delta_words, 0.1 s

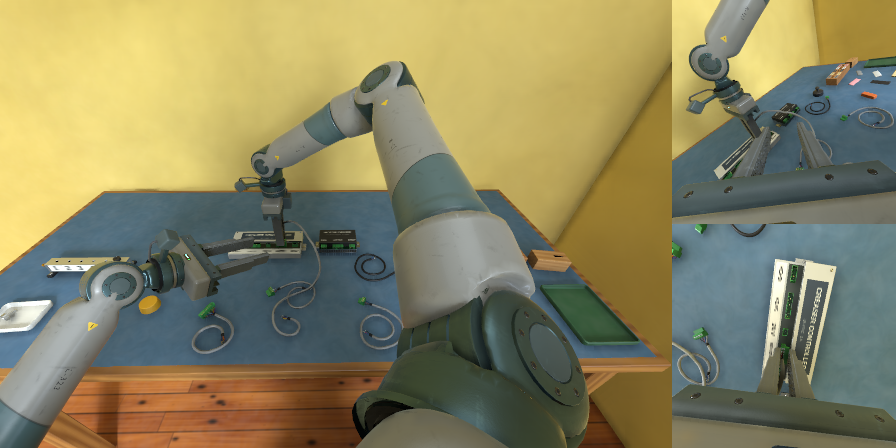R -167 550 649, 0 100 -1, -2 1 100, 14. L -180 424 461, 62 36 69, 69 16 -70, 48. Camera 595, 0 60 80, 100 -1 0

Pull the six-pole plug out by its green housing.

R up 14 away 1 tipaway 0 close 6 L right 0 tipaway 0
